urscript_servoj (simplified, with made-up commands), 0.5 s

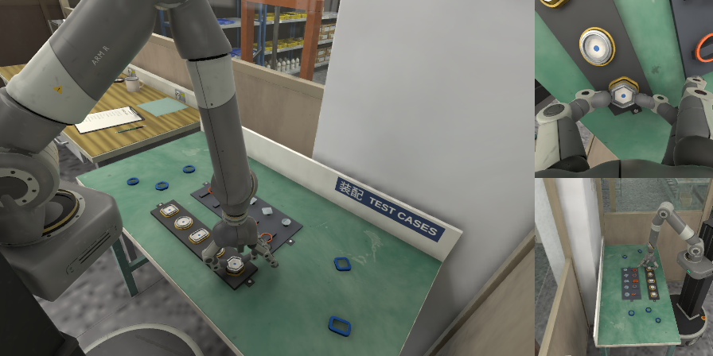R joints 40 39 -13 133 42 13 -45, 283 -289 25, 0 0 -100, 59 -81 0, 37, tips 0 -32 158, 30 108 170, 0 28 160, -30 106 170. Torso joints 827. Base. Camera -180 -493 685, 78 22 -58, 31 -95 6
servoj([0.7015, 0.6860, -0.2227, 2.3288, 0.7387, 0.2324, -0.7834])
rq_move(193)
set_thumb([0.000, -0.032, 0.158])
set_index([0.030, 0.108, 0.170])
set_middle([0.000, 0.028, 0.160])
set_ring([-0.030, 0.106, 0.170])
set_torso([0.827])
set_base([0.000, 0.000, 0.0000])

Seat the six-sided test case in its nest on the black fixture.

servoj([0.7297, 0.7079, -0.1924, 2.3215, 0.7561, 0.2045, -0.7919])
rq_move(184)
set_thumb([0.000, -0.036, 0.158])
set_index([0.030, 0.109, 0.170])
set_middle([0.000, 0.031, 0.160])
set_ring([-0.030, 0.106, 0.171])
set_base([0.000, 0.000, -0.0003])
